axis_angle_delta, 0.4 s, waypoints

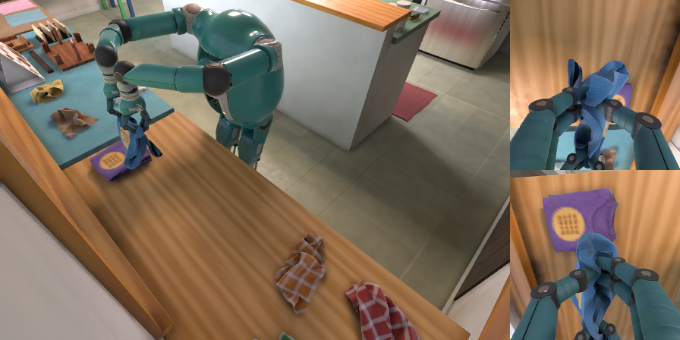R 520 -62 1021, 10 5 -99, -99 -4 -11, 0, tips 0 -6 142, 12 8 144, -12 7 144. L 523 56 1021, 11 -6 -99, 99 2 10, 1, tips 0 8 142, 12 -11 145, -12 -10 145. Base. Camera 796 987 1761, -46 -49 -74, -73 69 0

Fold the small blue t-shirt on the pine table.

right gripper: 0.0; thumb: 0.0 2.0 -1.3; index: 0.0 -1.7 -0.9; middle: 0.0 -1.8 -0.9
left position: 0.0 0.0 0.0; gripper: 0.0; thumb: 0.0 -2.1 -1.2; index: 0.0 1.8 -0.8; middle: 0.0 1.8 -0.9
base: -0.2 0.7 0.0
